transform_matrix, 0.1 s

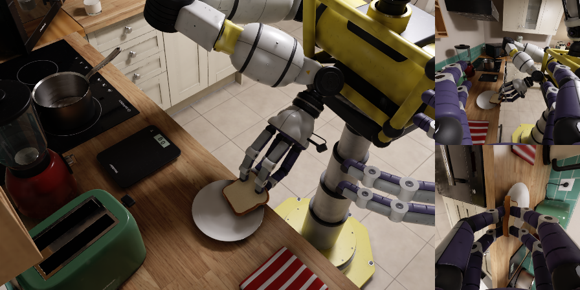R 474 39 49, 77 18 -62, 60 15 79, 4, tips 29 -14 234, 29 15 234, -29 14 234, -29 -15 234. L 404 316 430, 16 -98 -7, -98 -17 6, 202, tips 29 117 235, 29 -117 234, -29 -117 234, -29 117 234. Camera 915 554 949, -35 -57 -75, -85 52 0
right matrix: -0.235 0.598 0.766 0.474 0.972 0.145 0.184 0.039 -0.001 0.788 -0.616 0.049; gripper: 0.004; thumb: 0.029 -0.014 0.234; index: 0.029 0.015 0.234; middle: -0.029 0.014 0.234; ring: -0.029 -0.015 0.234
left matrix: 0.072 -0.984 0.163 0.404 -0.058 -0.167 -0.984 0.316 0.996 0.062 -0.069 0.430; gripper: 0.202; thumb: 0.029 0.117 0.235; index: 0.029 -0.117 0.234; middle: -0.029 -0.117 0.234; ring: -0.029 0.117 0.234

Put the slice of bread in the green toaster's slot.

right matrix: -0.201 0.616 0.761 0.475 0.979 0.108 0.171 0.039 0.023 0.780 -0.625 0.072; gripper: 0.001; thumb: 0.029 -0.013 0.233; index: 0.029 0.014 0.233; middle: -0.029 0.012 0.233; ring: -0.029 -0.014 0.234
left matrix: 0.072 -0.984 0.163 0.404 -0.058 -0.167 -0.984 0.315 0.996 0.062 -0.069 0.430
